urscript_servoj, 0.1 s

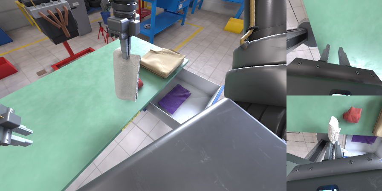R joints 136 26 -112 108 -70 43 -40, 461 -162 1124, -6 12 -99, 55 -82 -13, 7. L joints 132 35 -121 137 -63 20 -83, 386 242 1000, 0 0 -100, 100 0 0, 28. Torso joints 678. Base. Head -30 54. Camera 113 -34 1365, 51 -30 -81, -50 -87 0
servoj([2.3692, 0.4544, -1.9485, 1.8792, -1.2194, 0.7576, -0.7061]) # right
rq_move(240) # right
servoj([2.3106, 0.6151, -2.1034, 2.3878, -1.0959, 0.3561, -1.4480]) # left
rq_move(190) # left
set_torso([0.678])
set_base([0.000, 0.000, 0.0000])
set_head([-0.5247, 0.9418])

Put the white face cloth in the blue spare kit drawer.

servoj([2.3709, 0.4613, -1.9490, 1.8843, -1.2195, 0.7571, -0.7101]) # right
rq_move(246) # right
servoj([2.3091, 0.6086, -2.1014, 2.3860, -1.0949, 0.3565, -1.4435]) # left
set_base([0.000, 0.000, -0.0784])
